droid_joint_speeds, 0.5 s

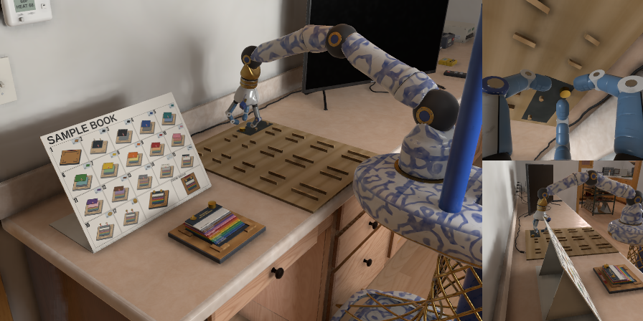R joints 10 62 19 53 -21 58 7, 722 -24 821, 16 -1 -99, 99 1 16, 32, tips 0 -24 133, 21 12 133, -21 12 132. Torso joints 479. Base. Camera -313 1235 1492, 57 -69 -45, -77 -64 1

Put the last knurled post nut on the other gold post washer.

[0.02, 0.34, 0.01, -0.68, 0.02, 0.26, -0.24, 0.77, 0.000, 0.000, 0.000, 0.000, 0.000, 0.000, 0.000, 0.000, 0.000, 0.000, 0.000, 0.000, 0.000]
